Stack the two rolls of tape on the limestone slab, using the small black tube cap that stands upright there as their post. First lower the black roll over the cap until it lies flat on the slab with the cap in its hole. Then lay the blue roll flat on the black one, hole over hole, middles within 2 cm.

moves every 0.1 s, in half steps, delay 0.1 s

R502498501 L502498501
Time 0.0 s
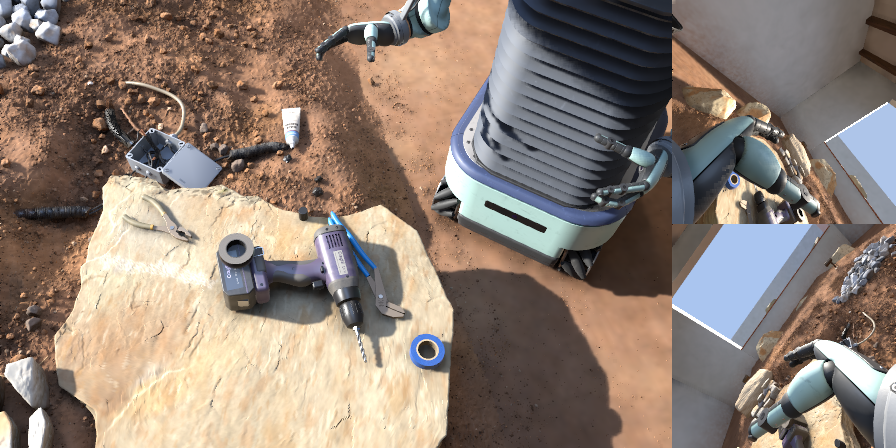C558 R500706468463488408408519534081t513490603i518589604m503590605e561653540 L598699401402483512514488598081t513510603i518411604m503411605e692659445

R502504501 L502504501e502506494
R502520504e494518501 L501520503e507520483
R502538504501500498500e492532502 L501538503501500498500e511536476
R502548501e491542499 L502550501e509544475
R500550500e489544495 L502550501e506548473
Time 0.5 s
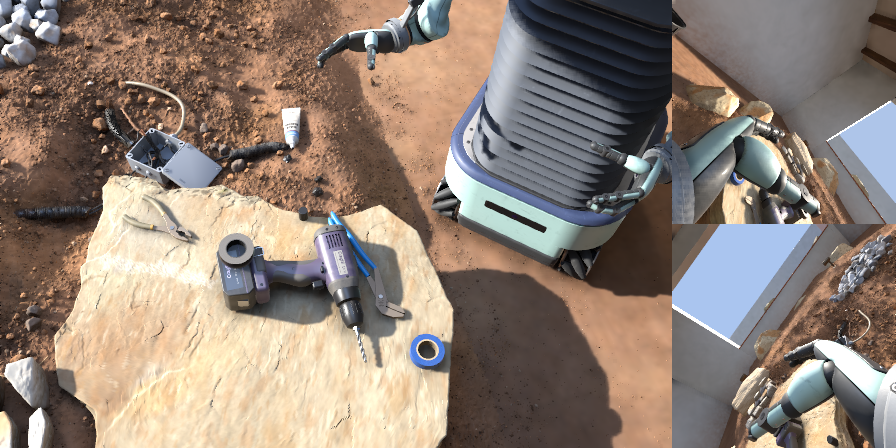C558 R501713469463490408408520535081t513490603i518589604m503590605e560657540 L598706402402484512514487598081t513510603i518411604m503411605e693663442

R500544500e491542496 L500542500e506546476
R500534500e493538500 L500534500e510544478
R498520499499500502500e494532506 L500520500499500502500e514540478
R497504498e496518507 L498504499e512524482
R498494499e496506502 L499494497499500502500
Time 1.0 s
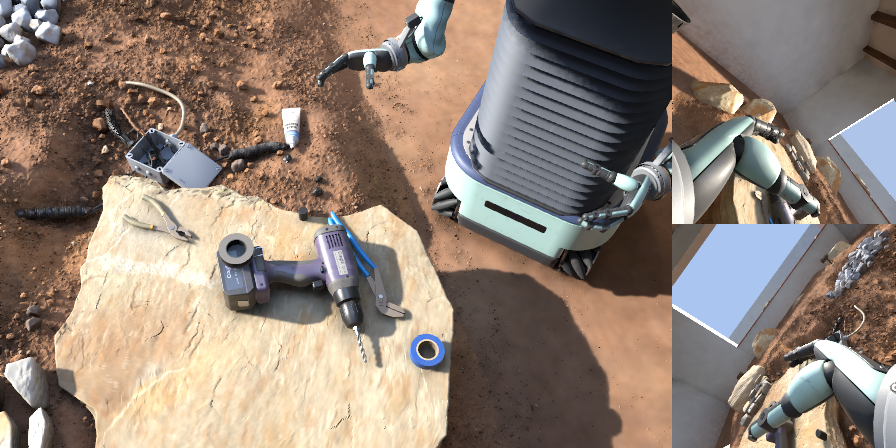C558 R500723468463489408408520534081t513490603i518589604m503590605e558668540 L598716401402484512514487598081t513510603i518411604m503411605e696675436

R502494501499500502500
hold
hold
R487506484502498501500
R473510468504494501500
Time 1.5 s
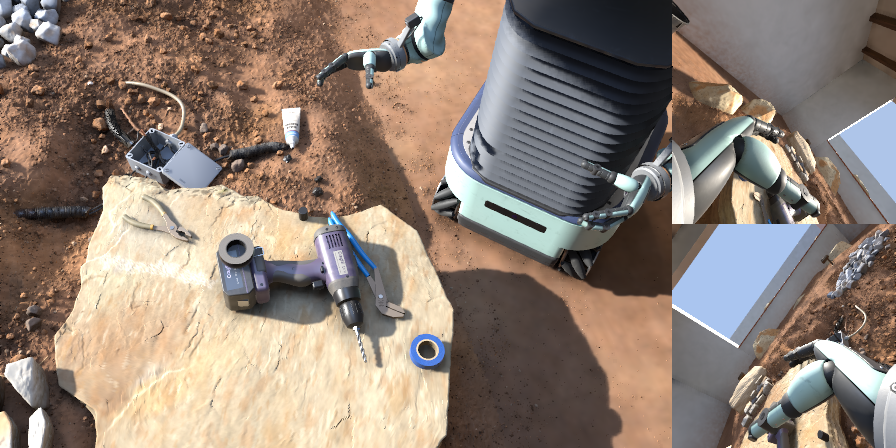C558 R500722468463489408408519534081t513490603i518589604m503590605e557669541 L598715401402483512514488598081t513510603i518411604m503411605e697676435

R462512459513484502500
R457514455522476503500 L501498503
R456514454525472502500
R455514452527472503500
R453516448527474506500
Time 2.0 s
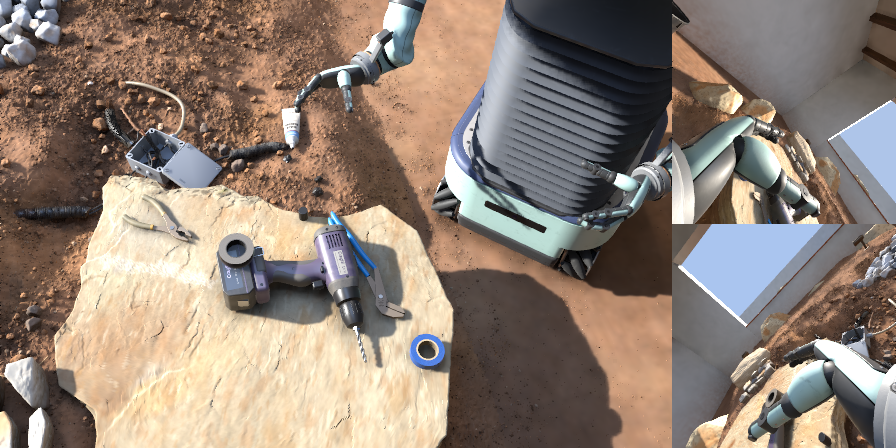C558 R489727455482504402402512518081t513490603i518589604m503590605e545672537 L598715401402483512514488598081t513510603i518411604m503411605e697676435

R452516445529476507500
R449518443531478508500
R447520439532482509500
R444520432534488510500
R442522428536492511500
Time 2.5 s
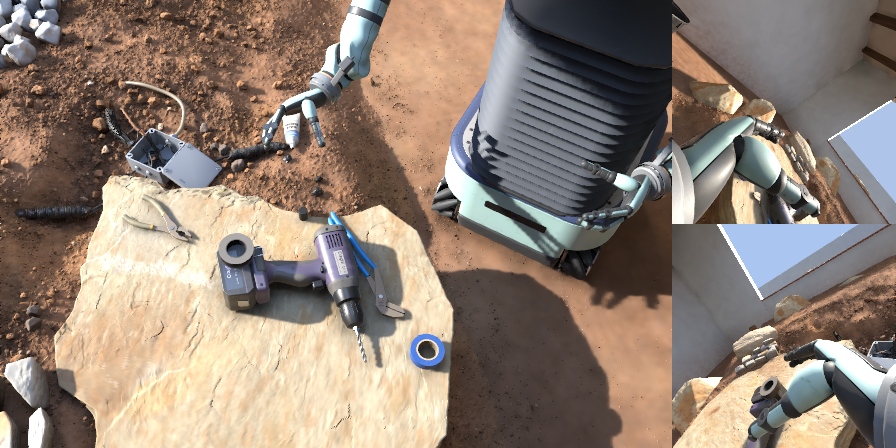C558 R476734438500530405400501500081t513490603i518589604m503590605e529674529 L598715401402483512514488598081t513510603i518411604m503411605e697676435

R442524428537498510500
R443524427537504510500
R446526429537510510500
R452530435535516509500
R466534446531516504500
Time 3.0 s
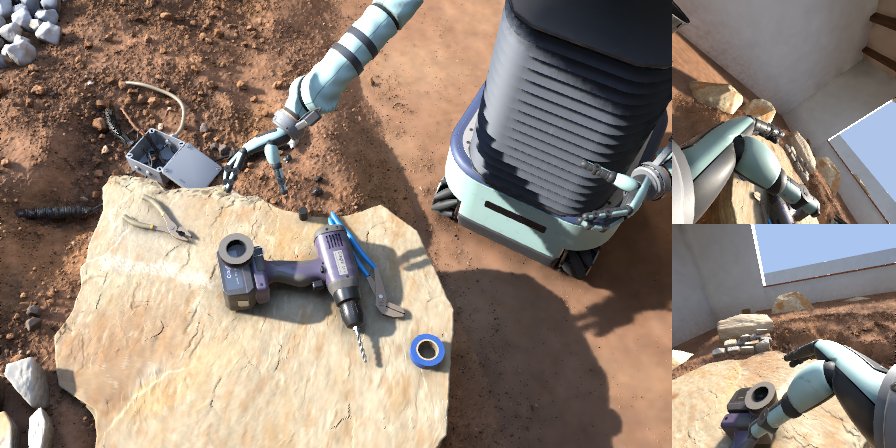C558 R459742418495559420400492501081t513490603i518589604m503590605e534687502 L598715401402483512514487598081t513510603i518411604m503411605e697676435

R475532455527516503500
R484524466521514501500
R491518477516510501500
R495510490
R499502497
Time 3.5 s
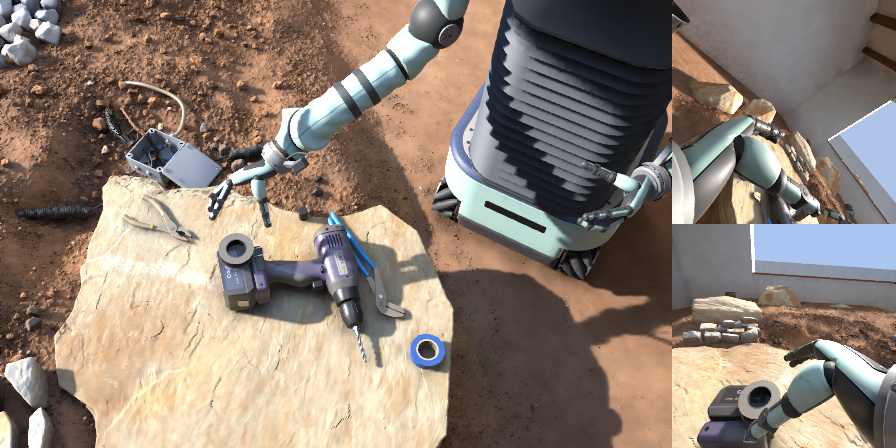C558 R453750408486573433401489509081t513490603i518589604m503590605e539688470 L598715401402483512514487598081t513510603i518411604m503411605e697676435

hold
hold
hold
hold
R501494503
R501492503
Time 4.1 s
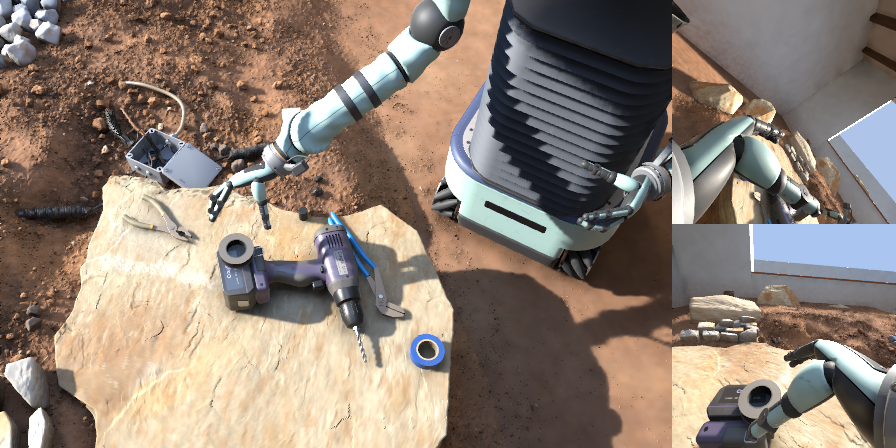C558 R453750408485573434401489509081t513490603i518589604m503590605e539688469 L598715401402483512514488598081t513510603i518411604m503411605e697676435

hold
hold
hold
R497520486t500504501i500496501m500495500
R493542471t500510503i500494502m500496501
R491544470503500499500t500501500i500497501m500499500
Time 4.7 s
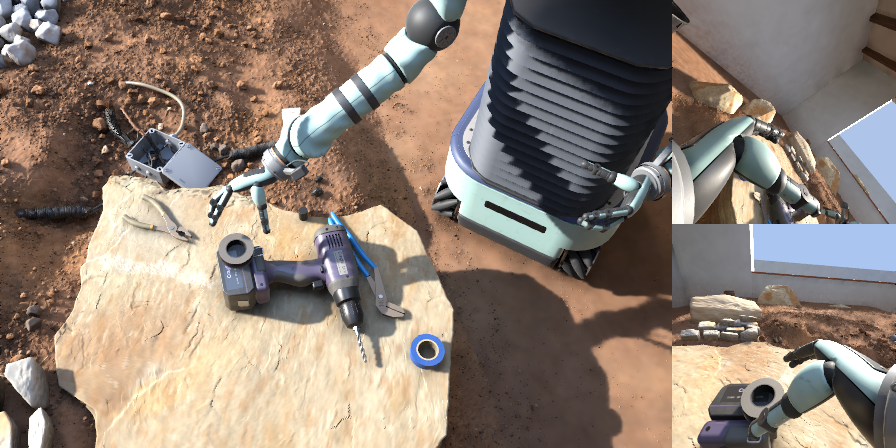C558 R453753406485573434401489509081t513492604i518586605m503587605e537687468 L598715401402483512514488598081t513510603i518411604m503411605e697676435

R493536474t500501500m500499500
R497524479t500498500
R497514493e447470468
Rm500499500e472482481
hold
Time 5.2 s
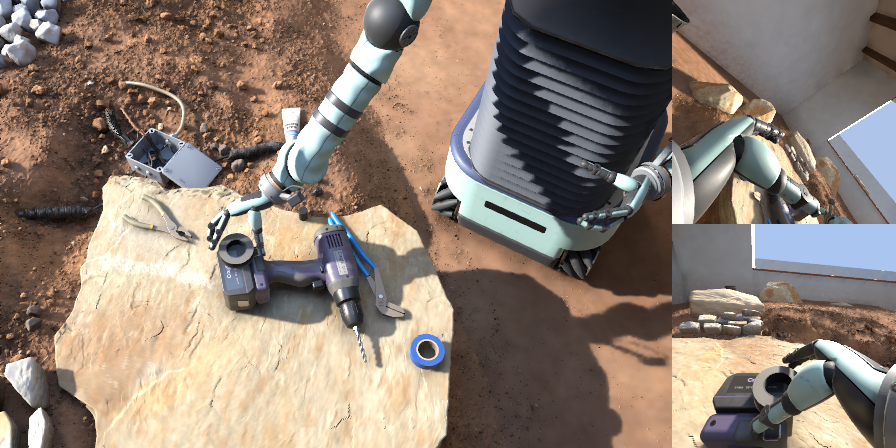C558 R451762401485574434401488509079t513493604i518585606m503585605e519680461 L598715401402483512514487598081t513510603i518411604m503411605e697676435

hold
R502494501
hold
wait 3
Rt500506500i500497500m500495500
Rt500511500i500492500m500489500
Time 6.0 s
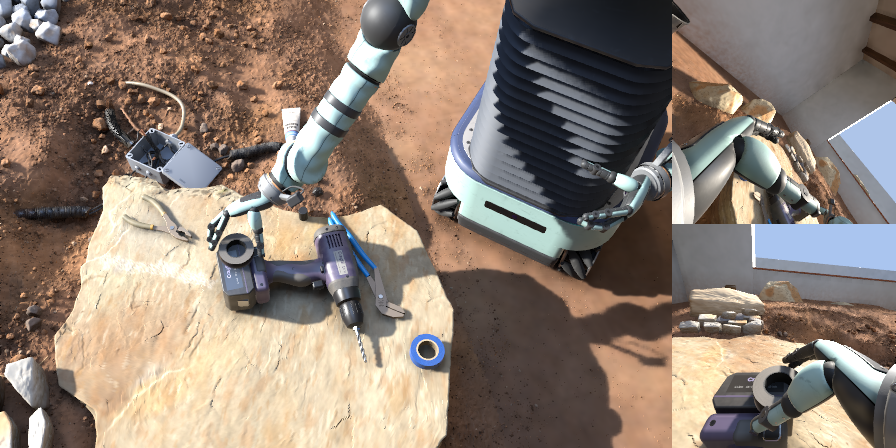C558 R451762401485574434401489509079t513494604i518585606m504585605e518679460 L598715401402483512514488598081t513510603i518411604m503411605e697676435

Rt500511500i500492499m500489500
Rt500505500m500495500
Rt499500500i500498499m500500499
Rt500506500i500502500m500498499
Rt500512500i500499501m500497500
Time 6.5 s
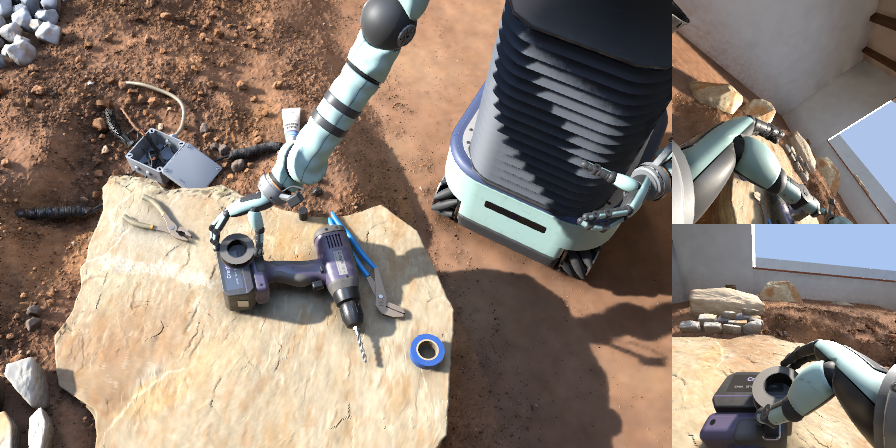C558 R451762401485574435401489509062t513502605i518576605m503576605e518679460 L598715401402483512514488598081t513510603i518411604m503411605e697676435

Rt501515500i500496501m500495500
Ri500494501m500494500
Rt500513499i500493500m500491499
Re493498503
hold
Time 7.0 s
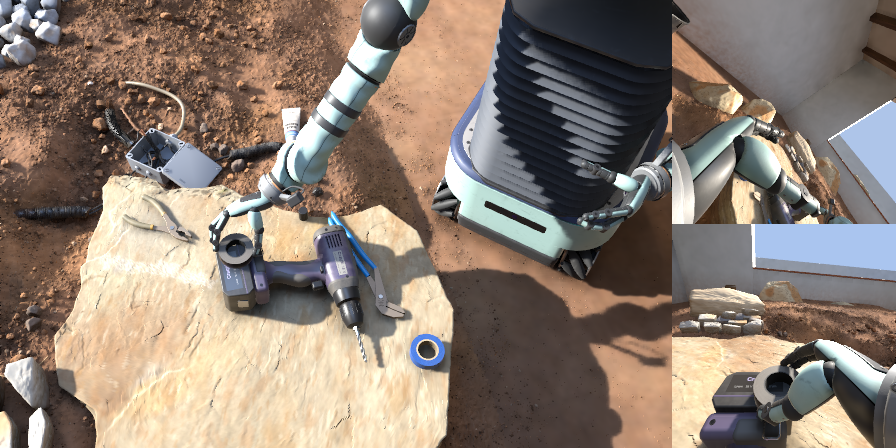C558 R451762401485574434401489509059t513506605i518577606m503577605e518679460 L598715401402483512514488598081t513510603i518411604m503411605e697676435

Re491496503
hold
Re489496502
hold
Re490496501
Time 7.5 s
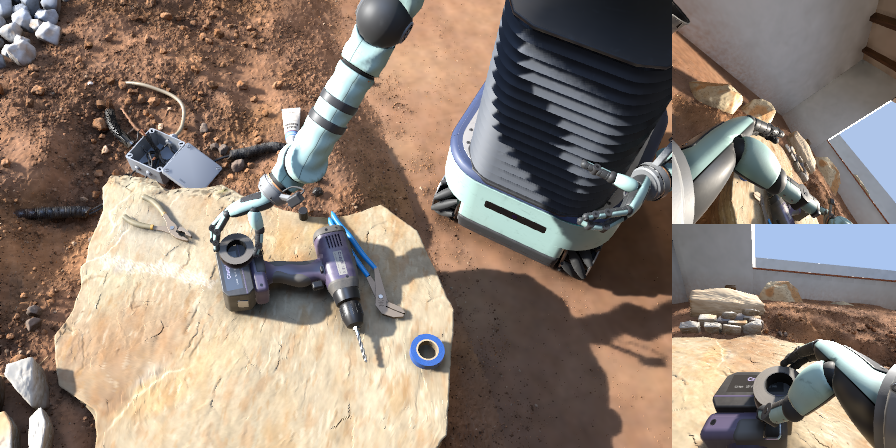C558 R451762401485574434401489509059t513505605i518576606m503576605e516678461 L598715401402483512514488598081t513510603i518411604m503411605e697676435

R503494502
R513488509e509520549
R520472520e529538591
R530468549495506511500e547540603
R549476575489512524500
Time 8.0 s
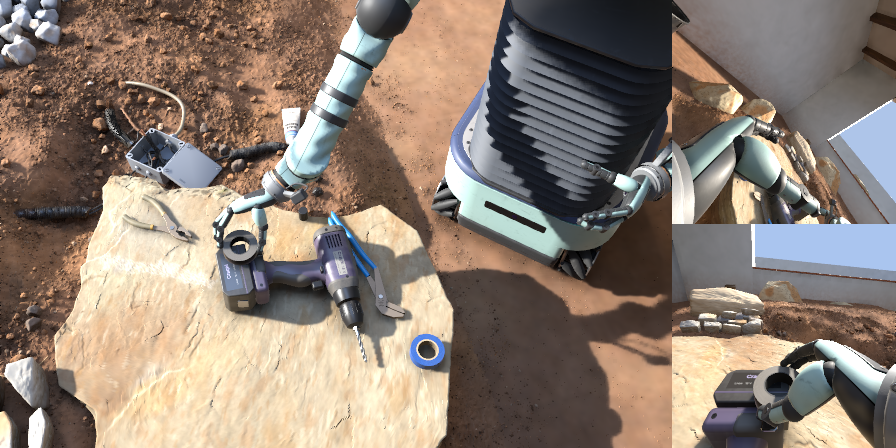C558 R453760403486575435401489509059t513505605i518576606m503576605e517682472 L598715401402483512514487598081t513510603i518411604m503411605e697676435

R565492583486514525500
R571504582484514521500
R568514583487516513500
R568520583489518502500
R566524579494518491500
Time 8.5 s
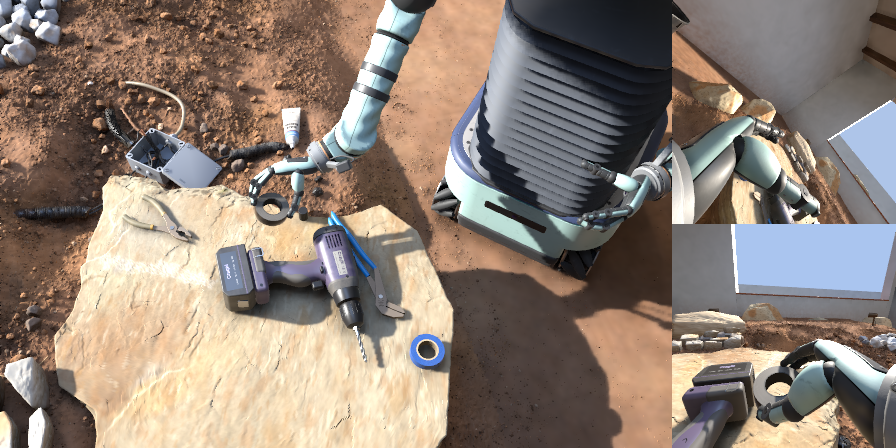C558 R468759425465564432406474524059t513505605i518576606m503576605e532688495 L598715401402483512514488598081t513510603i518411604m503411605e697676435

R562528577498518482500e544498546
R554528567500518478500e535496537
R541526553501516479500
R528524537502512482500e515498514
R519520522502508487500e497498505
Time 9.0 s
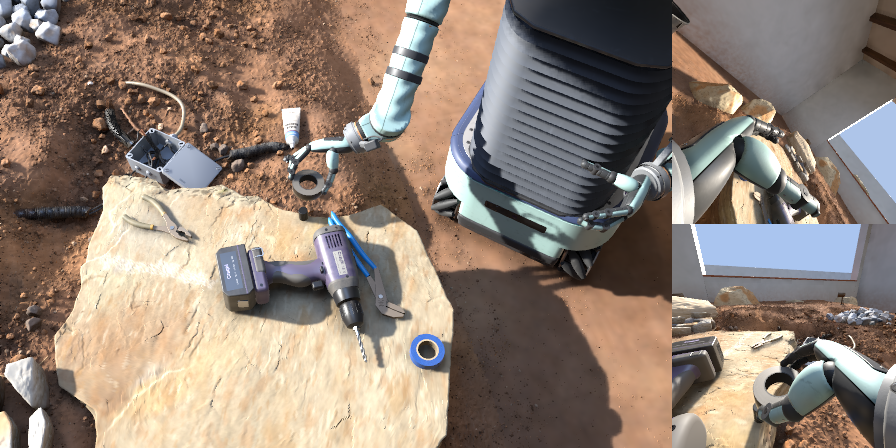C558 R484767444463568437409489540059t513505605i518576606m503576605e544688506 L598715401402483512514488598081t513510603i518411604m503411605e697676435

R508512510500504493500e491500499
R502502504e494500498
hold
hold
R487498472502498501500
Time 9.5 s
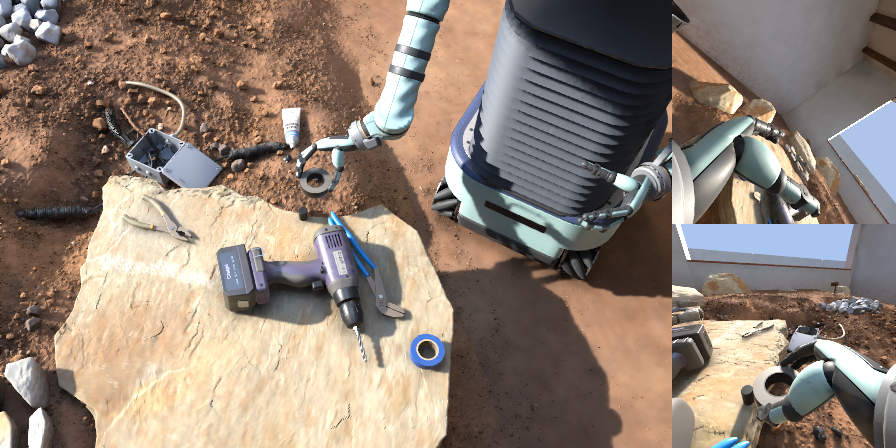C558 R486771447466571438410494544059t513505605i518576606m503576605e543687507 L598715401402483512514488598081t513510603i518411604m503411605e697676435

R475500448502496501500
R473500446500496500500
R476502456500496500500
R484506470501496498500
R490512482501496498500
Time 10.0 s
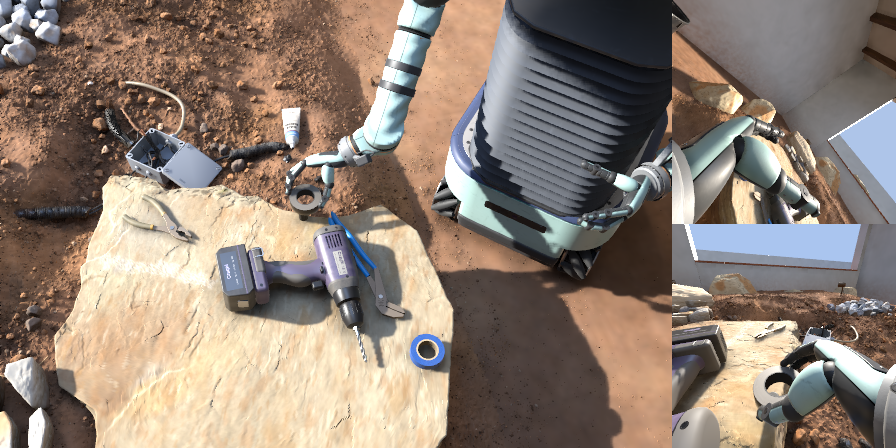C558 R481772436467571437409494541059t513505605i518576606m503576605e538689497 L598715401402483512514487598081t513510603i518411604m503411605e697676435

R497520491500496500500
R499528497
R502528501t501514500i499495501m501493500
R502524501
R500518500
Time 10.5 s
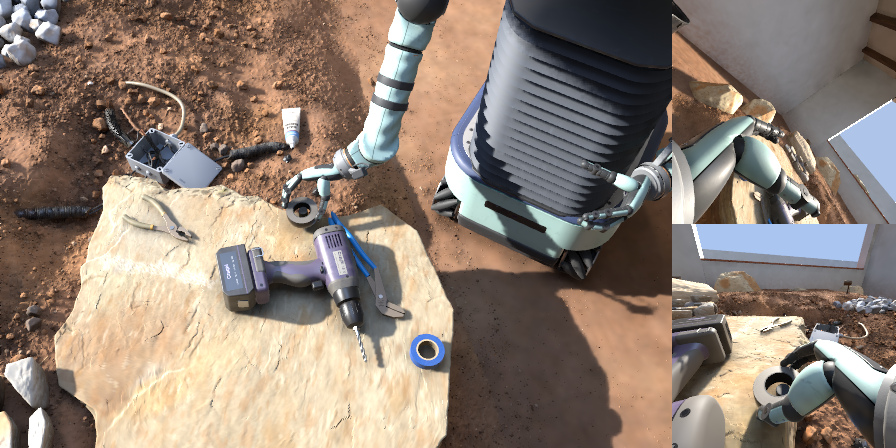C558 R480779434469571437408494538059t513505605i518576606m503576605e534689486 L598715401402483512514487598081t513510603i518411604m503411605e697676435

R500510500
hold
R499498502
hold
hold
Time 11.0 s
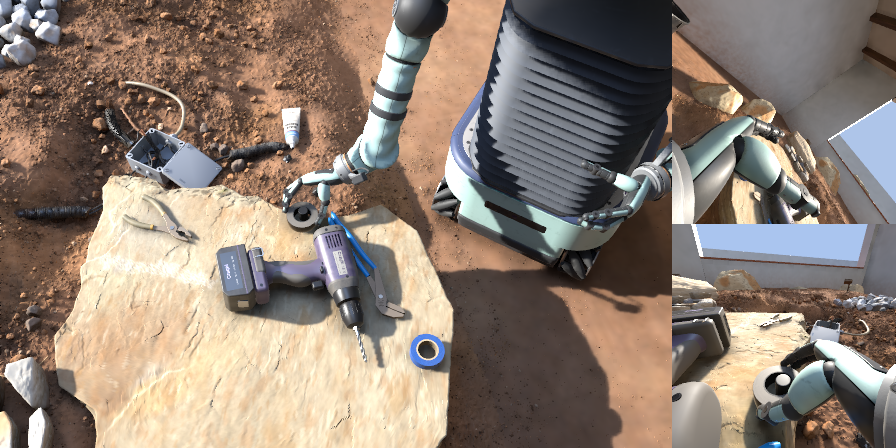C558 R479782433469571437408494538059t514506605i517577606m503577605e532688477 L598715401402483512514488598081t513510603i518411604m503411605e697676435

R502496501t499510500i499495500m501494500
R502494501t500503500i500498500m500498500
Rt500499500i500501500m500501500
R502492501t500499500i500502500
R502488504t500499500i500502500m500502500
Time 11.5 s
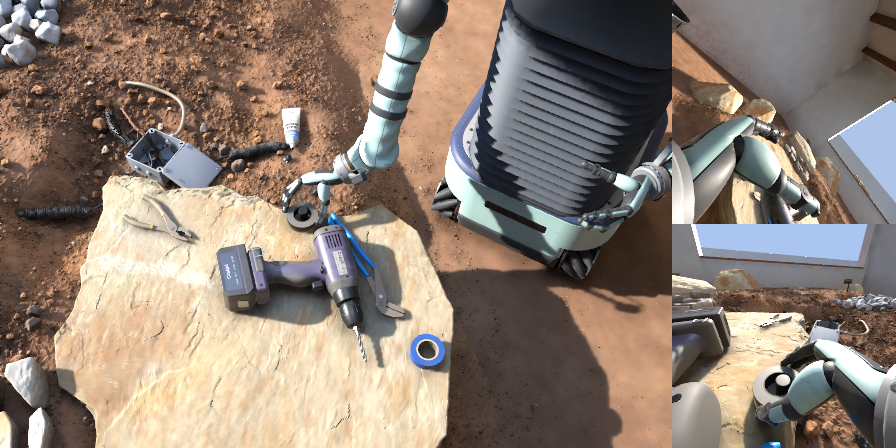C558 R479782433469571437408494539061t514504605i517577606m503577605e532688478 L598715401402483512514487598081t513510603i518411604m503411605e697676435

R502482504t500498500i500503500m500503500
R506468502t500493500i500506500m500506500
R510452499496496499500t500487499i500508499m500510500
R514446497489484498500i500506499
R520448492484474499500t499493499i500504499
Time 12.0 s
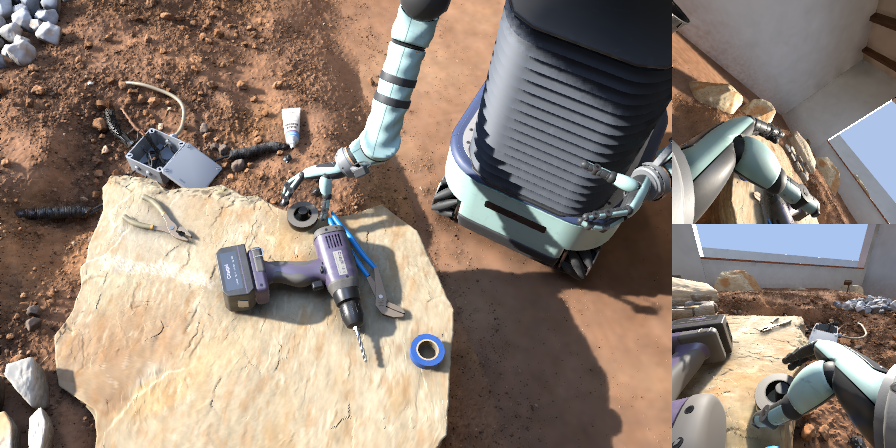C558 R481776434470571436407495538076t513496605i517585606m503585606e536689492 L598715401402483512514488598081t513510603i518411604m503411605e697676435

R530454484479468499500
R536460478479468499500
R541466474479468499500
R543472471481466500500
R547478469481464500500
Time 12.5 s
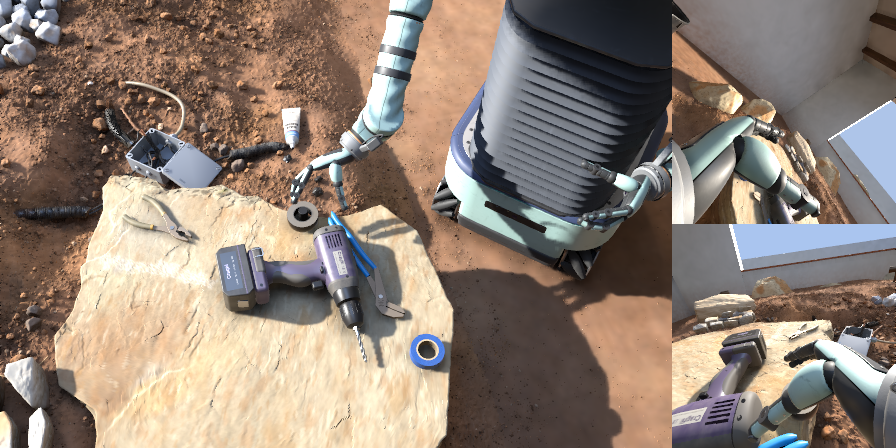C558 R489764428491560420401500512081t513489603i517589604m503589605e534686507 L598715401402483512514488598081t513510603i518411604m503411605e697676435

R552480465484464499500
R554484461486466500500
R556486458484466502500
R558490455486464503500
R563492451491462503500
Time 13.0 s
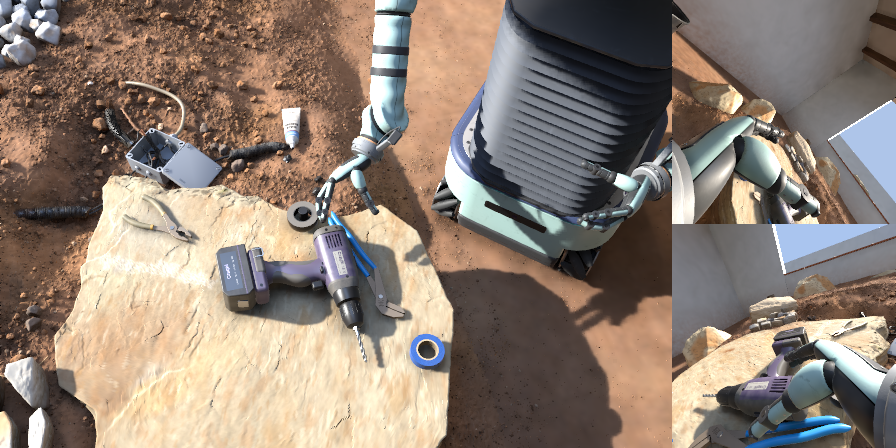C558 R504759418517547414402499480081t513489603i517589604m503589605e526684506 L598715401402483512514488598081t513510603i518411604m503411605e697676435

R571494443496462507500
R576498439498464506500
R578500436506466506500
R579502434513468506500
R580506436517470507500
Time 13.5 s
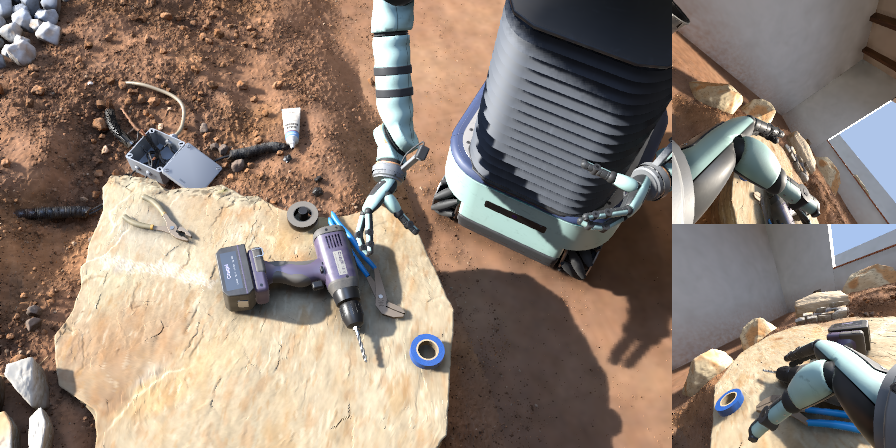C558 R525759403542547422414493449081t513489603i517589604m503589605e523685494 L598715401402483512514487598081t513510603i518411604m503411605e697676435

R579508434521472504500
R577512433527476503500
R573514436529480503500
R562516445528484501500
R550518456523486501500
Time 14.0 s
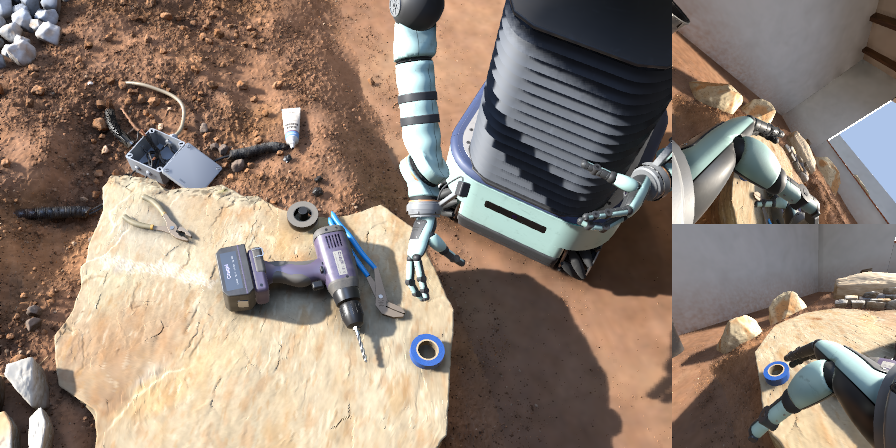C558 R547764385556563446429503430081t513489603i517589604m503589605e533688480 L598715401402483512514487598081t513510603i518411604m503411605e697676435

R536520471519490500500
R522516481514494500500
R508508491
hold
R499498502500500500500
